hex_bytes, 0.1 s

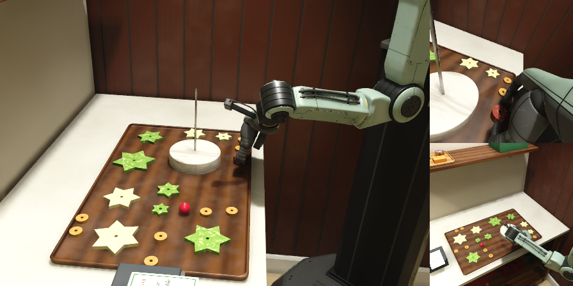R 90 583 1033, -28 96 5, 18 0 98, 28, tips 22 24 129, 22 89 130, 8 53 90, -13 48 80. Base. Camera 624, 2 47 88, 100 -4 0

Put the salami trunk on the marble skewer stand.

7DD81B85F7F68067FCC15800800800800800800800800800800800800800800800
